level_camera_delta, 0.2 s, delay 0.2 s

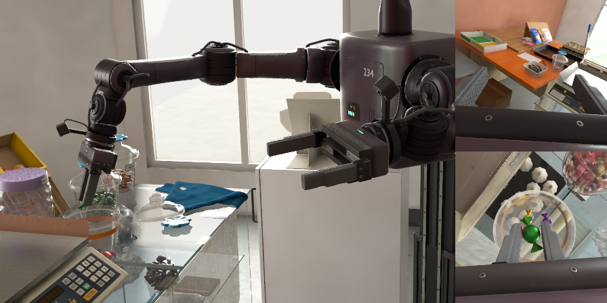R -348 479 1427, -31 94 -15, -45 0 89, 25. L 75 264 888, -95 7 -31, -32 -13 94, 110. Base. Camera 638, -2 26 96, 100 6 0

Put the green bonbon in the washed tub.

R495501500500500500496 L500498501500500500500 B500500500
